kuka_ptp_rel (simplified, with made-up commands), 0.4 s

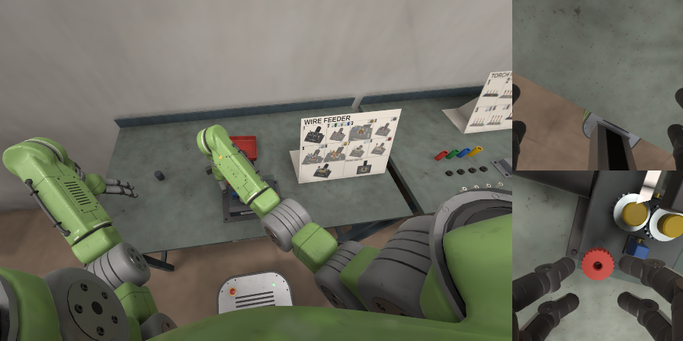R joints -32 8 47 47 134 128 -32, 497 57 129, 0 -1 -100, -95 -30 0, 36, tips 18 -26 146, 18 26 147, -18 26 147, -18 -25 147. L joints 34 -20 84 49 118 150 -156, 418 424 221, 0 0 -100, 49 -87 0, 126, tips 18 74 147, 18 -74 147, -18 -74 147, -18 74 147. Torso joints 848. Base. Head -8 58. Camera 102 -8 830, 52 -8 -85, -14 -99 0

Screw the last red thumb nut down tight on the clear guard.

R: PTP_REL {A1 -0.09, A2 -4.25, A3 5.61, A4 -2.02, A5 0.79, A6 -1.41, A7 -30.71}
R: GRIP(36.6)
